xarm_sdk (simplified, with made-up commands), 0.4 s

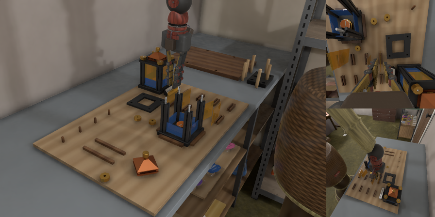R 578 122 111, 0 0 -100, 99 15 0, 17. Camera -21 871 546, 56 -66 -50, -74 -67 5
arm.set_servo_cartesian([578.4, 122.0, 110.6, 179.9, 0.0, 98.9])
arm.set_gripper_position(109)

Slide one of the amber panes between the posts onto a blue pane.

arm.set_servo_cartesian([578.0, 121.7, 107.5, 180.0, 0.1, 98.9])
